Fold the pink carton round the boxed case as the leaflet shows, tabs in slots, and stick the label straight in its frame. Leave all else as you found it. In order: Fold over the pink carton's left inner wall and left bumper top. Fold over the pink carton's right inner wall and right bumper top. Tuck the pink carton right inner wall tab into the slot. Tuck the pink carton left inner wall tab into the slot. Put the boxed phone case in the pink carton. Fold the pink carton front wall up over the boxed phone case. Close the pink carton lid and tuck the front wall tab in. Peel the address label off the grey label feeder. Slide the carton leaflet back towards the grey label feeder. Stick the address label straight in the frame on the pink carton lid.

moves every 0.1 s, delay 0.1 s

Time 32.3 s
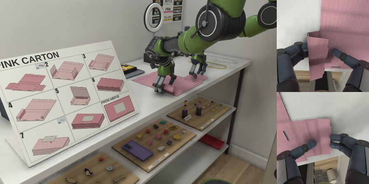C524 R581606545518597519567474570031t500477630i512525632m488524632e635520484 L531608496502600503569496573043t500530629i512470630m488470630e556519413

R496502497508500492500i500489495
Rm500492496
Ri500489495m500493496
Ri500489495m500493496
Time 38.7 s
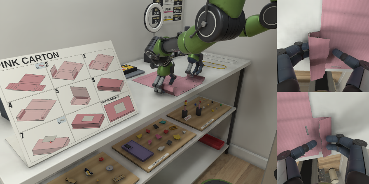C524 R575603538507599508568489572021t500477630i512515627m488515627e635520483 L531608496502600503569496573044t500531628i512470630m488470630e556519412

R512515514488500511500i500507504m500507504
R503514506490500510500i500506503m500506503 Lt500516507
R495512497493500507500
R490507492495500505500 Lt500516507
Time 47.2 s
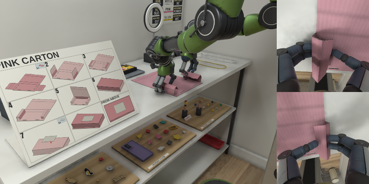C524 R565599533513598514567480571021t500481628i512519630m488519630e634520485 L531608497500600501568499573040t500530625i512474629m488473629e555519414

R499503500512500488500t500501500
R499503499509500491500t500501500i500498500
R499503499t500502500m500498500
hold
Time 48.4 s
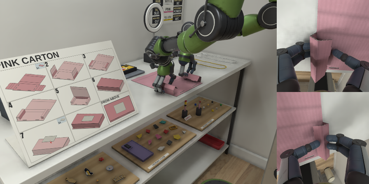C524 R565600533526593527564463567013t500485628i512516629m488516629e633520486 L530608497501600502568498573041t500531627i512473630m488472630e556519413

Rt500501500
hold
Rt500501500 L501503499
R503500500t500501500i500498500m500499500 L501508497498500502500
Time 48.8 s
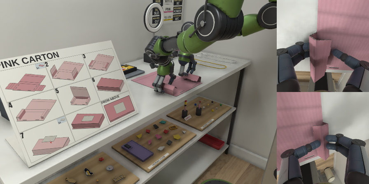C524 R565600533525593527564463567011t500486628i512514629m488514629e633520486 L530608497501600502568498573042t500531627i512472631m488472631e556519413

R504500500 L501513495497500502500
R505500499t500501500m500498500 L501514494
hold
hold
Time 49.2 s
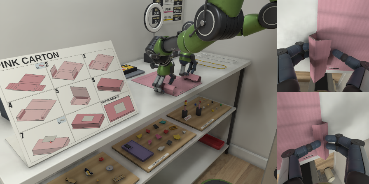C524 R566600533525593527564463567009t500487628i512513630m488513629e633520485 L530608497500600502568499573042t500531626i512472630m488472630e555519414

R500501500t500501500i500499500
Lm500501501
Ri500499500
Rt500501500m500499500
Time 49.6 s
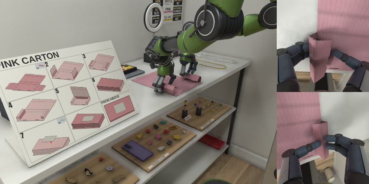C524 R566600533525593527564463567008t500488628i512513629m488513629e633520485 L530608497501600502568498573042t500531626i512473630m488472630e555519414

Ri500498500
R499502500
R499503500t500501500m500498500
R499505500m500499500
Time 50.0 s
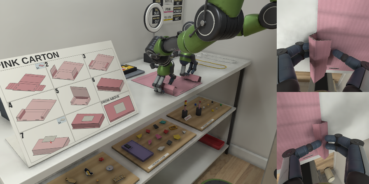C524 R566600533525593527564463567006t500488628i512512629m488512629e633520485 L530608497501600502568498573042t500531626i512473630m488472630e555519414

R499505500
R499505500t500499501i500501501
Rm500501501
hold
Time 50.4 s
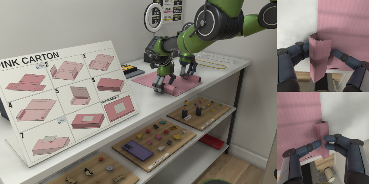C524 R566601533525593527564463567007t500488629i512512629m488512629e633520485 L530608497501600502568498573042t500531626i512473630m488472630e555519414

Rt500498501i500501502m500501502
Ri500501502m500501502
hold
Ri500502502m500501502
Ri500502503m500502503
R499500500 L499500500500500500500
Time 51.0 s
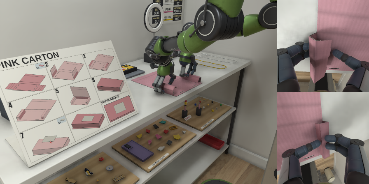C524 R566601533525593527564463567010t500486629i512513630m488513630e633520485 L530608497501600502568498573042t500531626i512473630m488472630e555519414

hold
Lt500501503
R500501501
Rm500499501 L500502500
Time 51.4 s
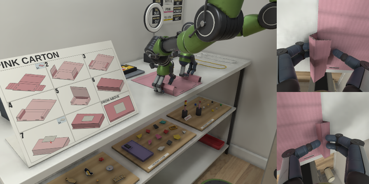C524 R566601533526593527564463567011t500486629i512514631m488514631e633520485 L530608497501600502568497573042t500532628i512472630m488472631e556519413

L501503500
R501503501i500500501 L501508498498500502500
R501505501 L502513495497500502500
R501506501i500499500m500499500 L502514494
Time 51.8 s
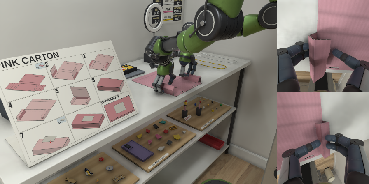C524 R566601533526593527564463567010t500486629i512514631m488514631e633520485 L530608497501600502568498573042t500531627i512472631m488472631e555519413

L502514494497500502500
hold
hold
Rm500499501
hold
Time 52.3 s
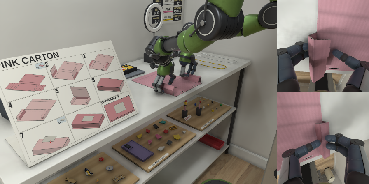C524 R566601533526593527564463567010t500486629i512514630m488514630e633520485 L530608497500600502568499573042t500531626i512472630m488472630e555519414

hold
R500504501
R500504500m500498501
R499504499
R498504499
R498504498
R498505499
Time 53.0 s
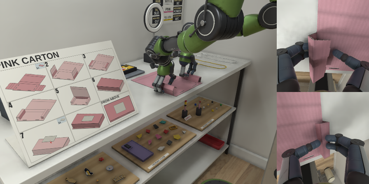C524 R566601533526593527564463567010t500486629i512514630m488514630e633520485 L530608497500600502568499573042t500531626i512472630m488472630e555519414

Ri500499502m500498502
hold
hold
Ri500499502
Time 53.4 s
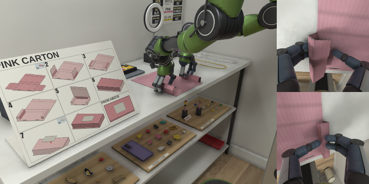C524 R565601533526593527564463567010t500486629i512513630m488513630e633520485 L530608497500600502568499573042t500531626i512472630m488472630e555519414

hold
hold
hold
hold
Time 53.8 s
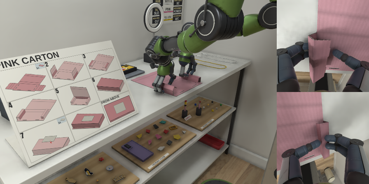C524 R565601533525593527564463567009t500486629i512512630m488512630e633520485 L530608497500600502568499573042t500531626i512472630m488472630e555519414

Ri500501502
R500506500t500498500i500503502m500502502
R499507500i500504503m500503503
R499508499m500503503
R499508499i500503503m500503503
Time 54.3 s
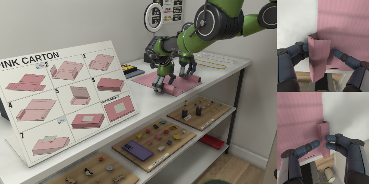C524 R565601532526593527564463567013t500484629i512515630m488515630e633520486 L530608497500600502568499573042t500531626i512472630m488472630e555519414

R499509500i500503503
hold
hold
Ri500500502m500499502
